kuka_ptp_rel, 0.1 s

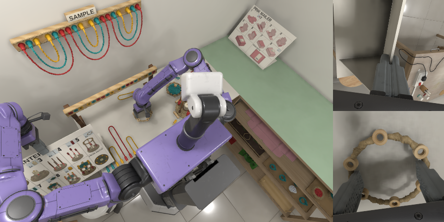R joints 102 17 53 105 -68 -65 101, 418 -38 40, 0 0 -100, 1 100 0, 82. L joints 160 61 17 94 66 142 -135, 385 461 310, -45 1 -89, -89 3 45, 3. Torso joints 779. Base. Camera -25 215 1096, 31 -33 -89, -59 -80 9

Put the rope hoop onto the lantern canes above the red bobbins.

R: PTP_REL {A1 2.89, A2 3.56, A3 -0.85, A4 3.27, A5 0.96, A6 -0.56, A7 1.37}
R: GRIP(87.0)
L: PTP_REL {A1 -2.48, A2 -0.61, A3 3.34, A4 1.10, A5 1.74, A6 -0.76, A7 3.42}
L: GRIP(0.3)
